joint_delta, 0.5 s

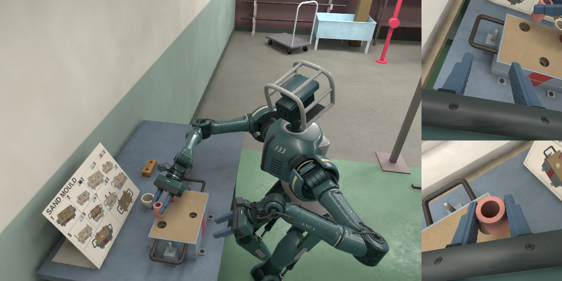R joints 87 11 -81 76 -122 45 33, 637 109 170, 63 57 -53, 66 -75 -1, 34. L joints 149 90 -130 126 87 -53 -162, 464 310 228, 75 -33 -57, -39 -92 1, 50. Torso joints 330. Base. Camera 707 1007 1067, -25 -79 -56, -96 29 1

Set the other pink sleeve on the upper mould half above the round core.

R485475494470499478482489 L500501500500500500499500 B500500500
